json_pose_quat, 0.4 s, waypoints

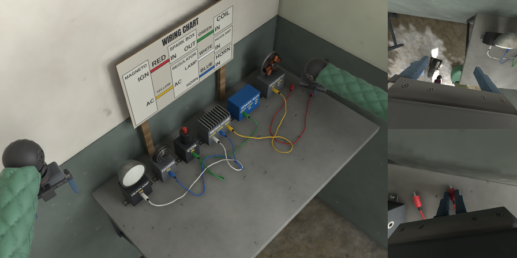R 834 -678 17, 16 -30 -94, -88 -47 0, 12. L 821 420 353, 0 0 -100, 0 -100 0, 110. Base. Camera 165 377 1288, 52 -33 -79, -60 -80 -6
{"right": {"position": [0.834, -0.678, 0.017], "rotation": [0.089, 0.846, -0.505, 0.148], "gripper": 0.012}, "left": {"position": [0.821, 0.420, 0.353], "rotation": [0.000, 1.000, 0.000, -0.001], "gripper": 0.110}, "base": [0.000, 0.000, 0.000]}

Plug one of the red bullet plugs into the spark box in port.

{"right": {"position": [0.835, -0.678, 0.027], "rotation": [0.088, 0.846, -0.505, 0.149], "gripper": 0.000}, "left": {"rotation": [0.001, 1.000, 0.000, -0.001]}}
